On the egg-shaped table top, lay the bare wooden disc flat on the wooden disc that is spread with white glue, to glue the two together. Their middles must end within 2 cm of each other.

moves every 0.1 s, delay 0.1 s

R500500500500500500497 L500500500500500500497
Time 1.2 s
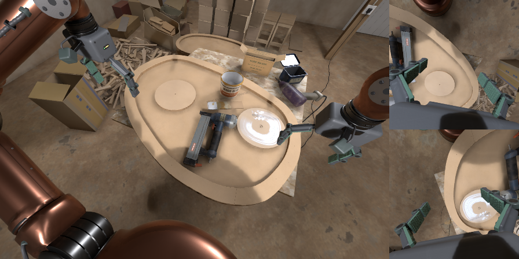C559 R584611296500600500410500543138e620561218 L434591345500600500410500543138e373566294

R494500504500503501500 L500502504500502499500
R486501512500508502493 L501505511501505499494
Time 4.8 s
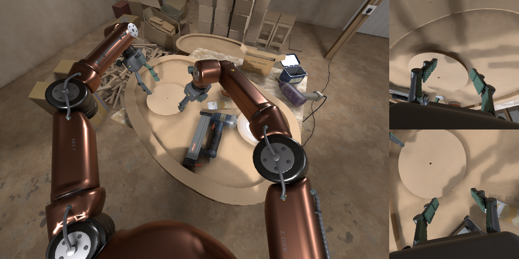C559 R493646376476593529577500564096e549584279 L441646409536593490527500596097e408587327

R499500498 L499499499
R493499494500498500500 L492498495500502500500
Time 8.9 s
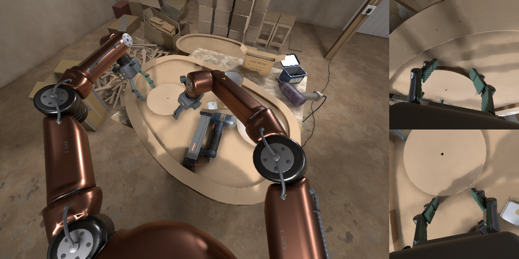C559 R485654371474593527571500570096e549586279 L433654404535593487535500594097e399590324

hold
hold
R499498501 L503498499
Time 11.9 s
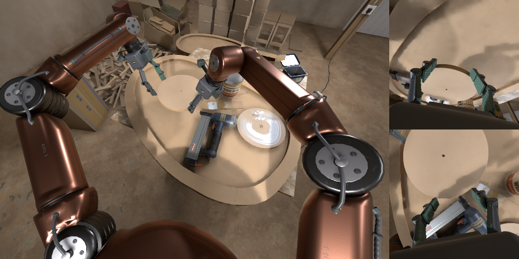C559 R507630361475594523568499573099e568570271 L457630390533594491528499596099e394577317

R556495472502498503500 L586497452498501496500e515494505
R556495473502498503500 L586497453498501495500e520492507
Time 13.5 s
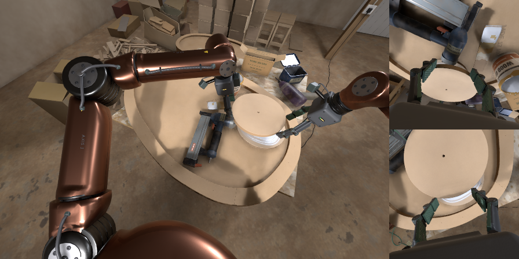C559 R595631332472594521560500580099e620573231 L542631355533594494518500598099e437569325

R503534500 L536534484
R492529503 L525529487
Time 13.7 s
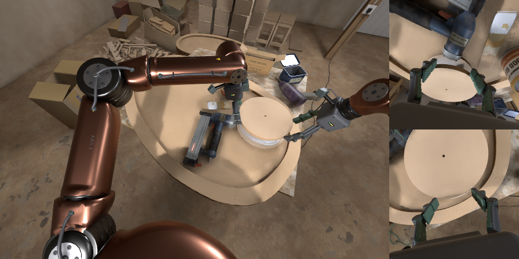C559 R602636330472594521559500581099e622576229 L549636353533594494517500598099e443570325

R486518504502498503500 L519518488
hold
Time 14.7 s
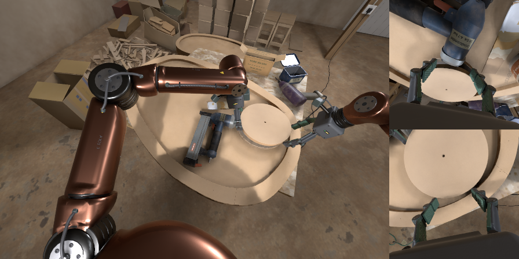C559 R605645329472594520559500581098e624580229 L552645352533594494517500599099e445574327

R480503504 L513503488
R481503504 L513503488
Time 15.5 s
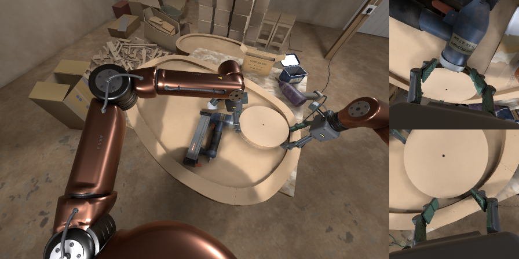C559 R604649329472594521559500581099e625582228 L551649352534594495517499599099e444576327

R500500500500500500500 L500500500500500500500
R500499500
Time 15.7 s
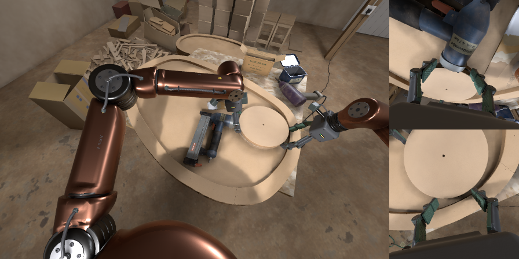C559 R605649329472594521559499581099e626582228 L552649352534594495517499599100e444576328

hold
hold
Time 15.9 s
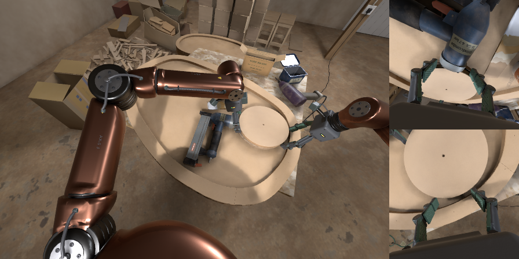C559 R605649329472594520559500581097e625582228 L551649352534594495517500599097e444576327

hold
hold
R501499499500500500505 L499498500500500500505
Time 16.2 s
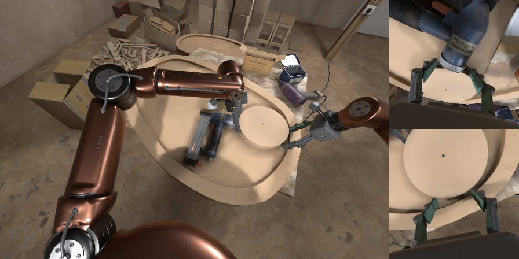C559 R605649329472594520559500581096e625582228 L551649352534594495517500599096e444576327

R503497498500500500504 L497496501
R504490498 L495489502
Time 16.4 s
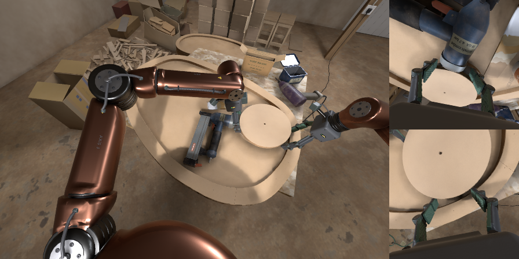C559 R605649329472594521559500581097e625582228 L551649352534594495517499599096e444576327

R504478497500500500507 L494478502500500500507
R502463495 L495463499
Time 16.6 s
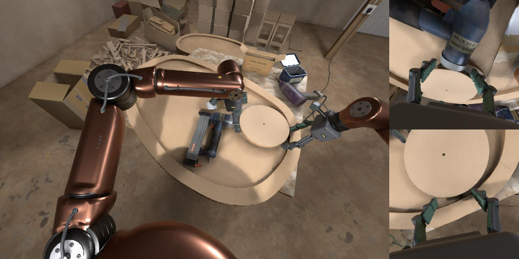C559 R605648328472594520559500581101e625582228 L550648352533594494517500599102e444576327

R500451492500500500537 L493452495500500500533e493478492
R498442485 L489442489
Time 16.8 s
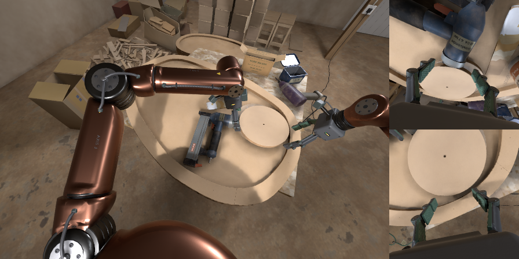C559 R606644328472594520559500581105e625581227 L550644352534594495517500599108e443574327

R495438477 L484437481
R492442467 L480442472
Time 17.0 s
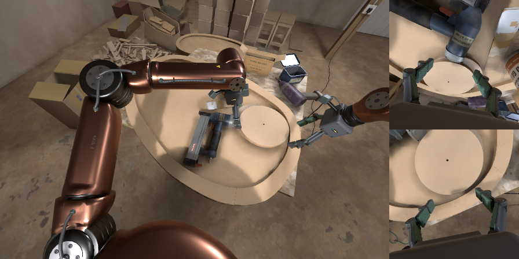C559 R606636327472594520559500581121e625578226 L549636351534594495517500599118e442571325

R489452462 L478452467e473474487
R491468469 L482468473
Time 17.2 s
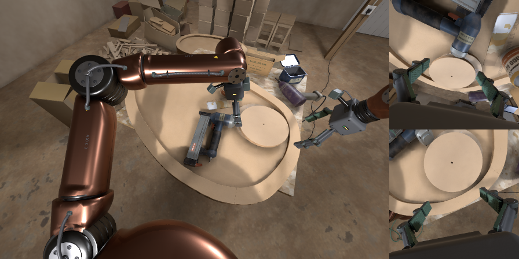C559 R605627323472594521559500581138e625574223 L546627349534594495517499599135e439567324

R493481480 L488481482
hold
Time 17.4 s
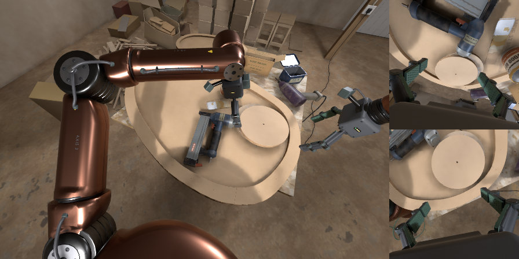C559 R603621317473594521559499580138e626572217 L543620344534594495517499599138e434563322

hold
R499499499
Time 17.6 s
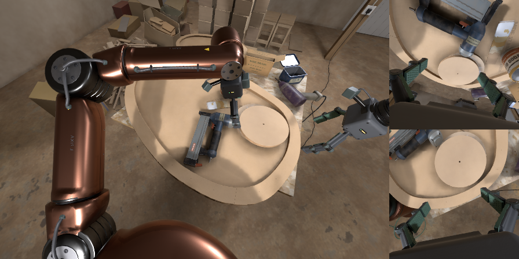C559 R603619315473594521559499580138e626571216 L542619342534594495517499599138e433562321

hold
hold
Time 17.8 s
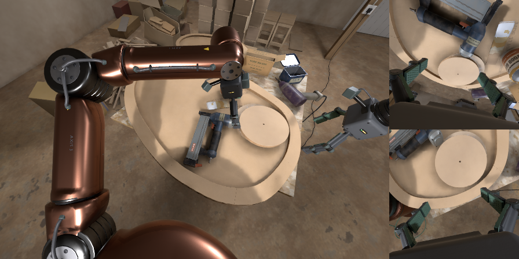C559 R602619315472594520559500581138e626571215 L541619341534594495517500599138e433562321

hold
R499500500 L500501500
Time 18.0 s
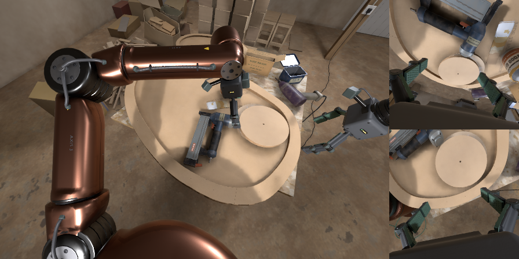C559 R602619315472594520559500581138e626571216 L541618341534594495517500599138e433562321

R499500500
hold
hold
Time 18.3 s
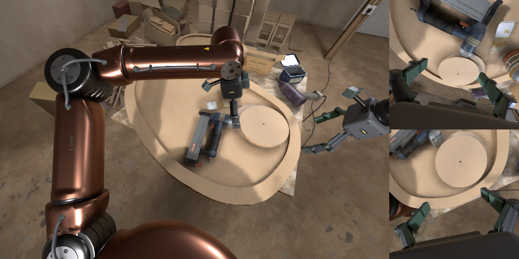C559 R602619315472594520559500581138e626571216 L541619341534594495517500599138e433562321

R499500500
hold
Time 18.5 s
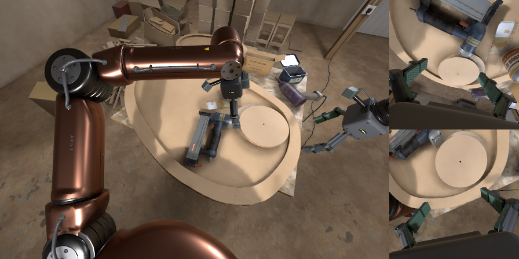C559 R602619315472594520559500581138e626571216 L541619341534594495517500599138e433562321

hold
R495510501499507499480e499496497
R490522502498514498462
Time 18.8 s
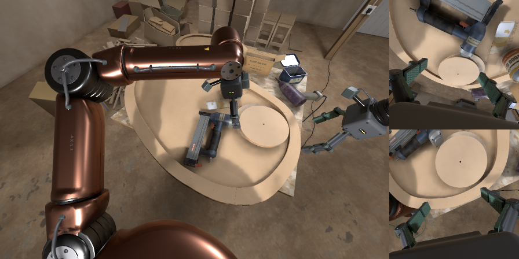C559 R602619315472594520559500581137e626571216 L541619341534594495517500599138e433562321

R484537504497521498500
R481549505497524497467
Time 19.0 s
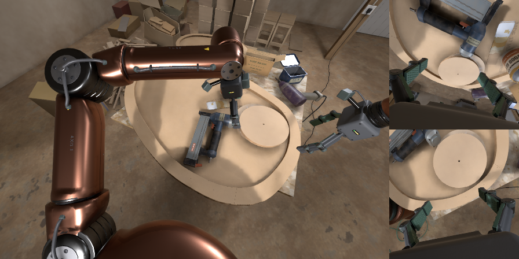C559 R601622316475594521565500576126e626570215 L541619341534594494517500599138e433562321

R481556505497525497500
R483557504497525497500
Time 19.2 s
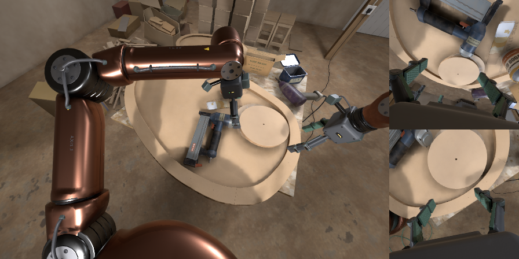C559 R598630316479595522574501567108e626570215 L541619341534594494517500599138e433562321

R487550503497524498500e497501509
R492541502498522498500
